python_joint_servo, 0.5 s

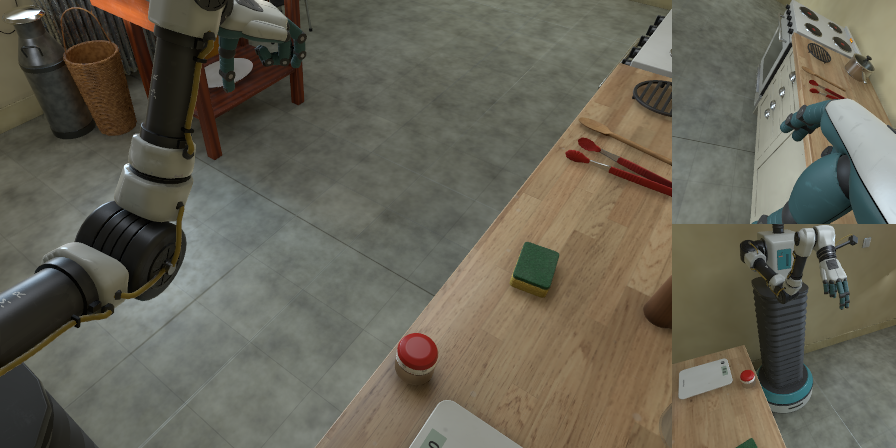R joints 61 -16 92 158 109 -164, 607 -22 365, 15 12 -98, 94 -31 11, 90, tips 15 -6 124, 24 100 125, 6 100 125, -10 40 66, -21 39 59. Torso joints 433. Camera 152 -520 728, 55 43 -72, 62 -79 0
arm.servo_j([1.069, -0.275, 1.612, 2.764, 1.905, -2.858])
arm.gripper.move(0.090)
arm.move_thumb(0.015, -0.006, 0.124)
arm.move_index(0.024, 0.100, 0.125)
arm.move_middle(0.006, 0.100, 0.125)
arm.move_ring(-0.010, 0.040, 0.066)
arm.move_little(-0.021, 0.039, 0.059)
torso.move(0.433)

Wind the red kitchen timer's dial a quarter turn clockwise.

arm.servo_j([0.817, -0.169, 1.898, 2.701, 1.864, -2.634])
arm.gripper.move(0.091)
arm.move_middle(0.006, 0.099, 0.125)
arm.move_ring(-0.010, 0.041, 0.067)
